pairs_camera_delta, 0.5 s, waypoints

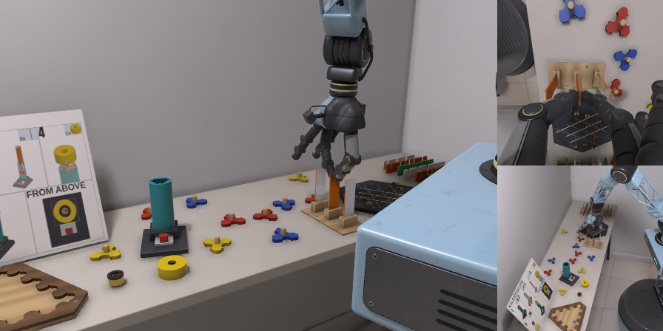R 201 11 964, -2 94 35, -47 -32 82, 0, tips 0 -12 175, 30 116 164, 0 9 178, -30 111 168. Camera 424, -2 -96 -30

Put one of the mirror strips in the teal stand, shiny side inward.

position x=-1 y=-35 z=-11 rotation rx=+0.1 ry=-0.7 rz=+0.3 grip=+1 thumb thumb_x=+0 thumb_y=+7 thumb_z=-3 index index_x=+0 index_y=-16 index_z=+10 middle middle_x=+0 middle_y=-12 middle_z=-5 ring ring_x=+0 ring_y=-3 ring_z=+2
